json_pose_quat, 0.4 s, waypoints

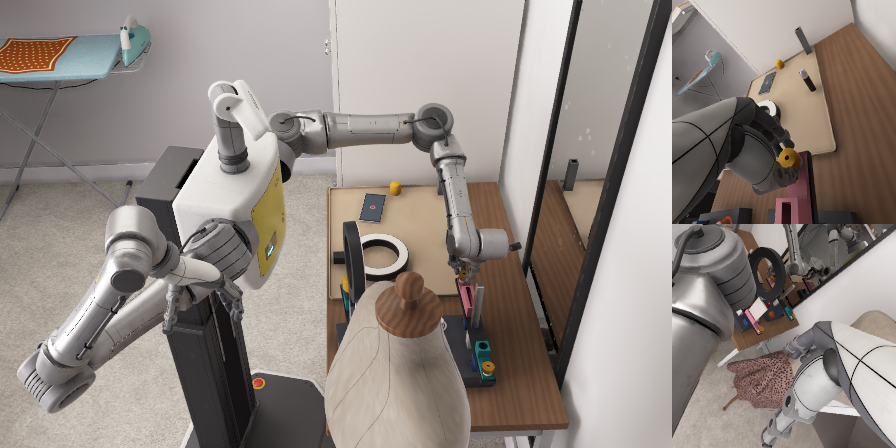R 129 -427 570, -3 -23 -97, 76 63 -17, 104, tips 9 -10 133, 25 112 135, 7 113 135, -11 113 131. L 585 196 153, -2 0 -100, 58 -81 -1, 22, tips 15 -30 134, 26 -68 136, 6 -68 136, -11 -47 60. Base. Camera 588 -1190 1515, -19 73 -65, 98 22 -4
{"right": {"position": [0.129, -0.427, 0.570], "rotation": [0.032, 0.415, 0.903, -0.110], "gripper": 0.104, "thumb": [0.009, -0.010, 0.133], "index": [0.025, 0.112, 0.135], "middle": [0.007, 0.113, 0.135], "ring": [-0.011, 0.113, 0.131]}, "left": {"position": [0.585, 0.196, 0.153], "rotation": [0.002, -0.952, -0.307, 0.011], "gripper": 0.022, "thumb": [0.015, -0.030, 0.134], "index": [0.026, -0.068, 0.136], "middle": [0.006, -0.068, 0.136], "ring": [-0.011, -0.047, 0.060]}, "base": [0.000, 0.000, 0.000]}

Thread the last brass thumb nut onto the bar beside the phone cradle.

{"right": {"position": [0.129, -0.428, 0.570]}, "left": {"position": [0.586, 0.195, 0.152], "rotation": [0.002, -0.956, -0.293, 0.012], "thumb": [0.015, -0.029, 0.134], "index": [0.026, -0.069, 0.136], "ring": [-0.011, -0.046, 0.061]}}
